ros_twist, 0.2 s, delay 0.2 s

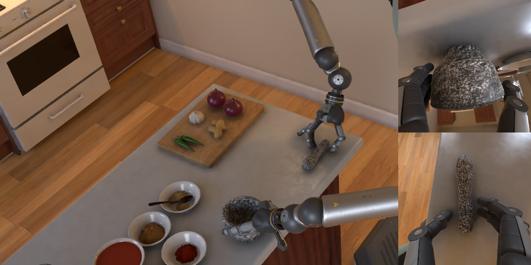R 388 -29 18, 37 42 -83, 78 -63 2, 47, tips 0 -33 145, 23 32 146, 0 32 146, -23 103 129. L 683 276 65, 53 -60 -59, 83 53 20, 126, tips 0 83 141, 23 -66 147, 0 -67 147, -23 -66 147. Camera 668 1390 1374, 7 -76 -64, -98 7 -18

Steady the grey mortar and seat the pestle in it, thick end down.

right_twist: {linear: {x: 0.000, y: 0.000, z: 0.000}, angular: {x: 0.00, y: 0.00, z: 0.00}}
right_gripper: {position: 0.026}
right_thumb: {thumb_x: 0.000, thumb_y: 0.015, thumb_z: -0.002}
right_index: {index_x: 0.000, index_y: -0.010, index_z: 0.000}
right_middle: {middle_x: 0.000, middle_y: -0.010, middle_z: 0.000}
right_ring: {ring_x: 0.000, ring_y: 0.000, ring_z: 0.000}
left_twist: {linear: {x: -0.001, y: 0.001, z: 0.000}, angular: {x: 0.00, y: 0.00, z: 0.00}}
left_gripper: {position: 0.126}
left_thumb: {thumb_x: 0.000, thumb_y: 0.000, thumb_z: 0.000}
left_index: {index_x: 0.000, index_y: 0.012, index_z: 0.000}
left_middle: {middle_x: 0.000, middle_y: 0.000, middle_z: 0.000}
left_ring: {ring_x: 0.000, ring_y: 0.000, ring_z: 0.000}
